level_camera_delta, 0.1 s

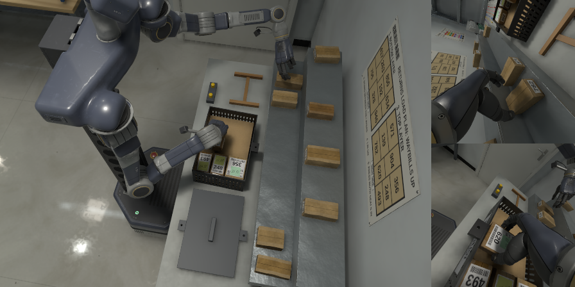R -5 1199 672, 0 100 -1, 24 1 97, 64, tips 16 6 125, 23 86 126, 6 86 126, -10 43 56, -22 42 51. L 322 1146 989, 51 86 -11, 22 0 98, 71, tips 15 -5 125, 24 -92 125, 6 -90 125, -10 -40 65, -21 -39 59. Base. Camera 1312, 0 88 47, 100 0 0

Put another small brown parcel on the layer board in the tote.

R499514500500500500486t501516499i499491500m501494499r500500500l500500500 L500500500500500500504t500503500i500500500m500498500r500500500l500500500 B500500500
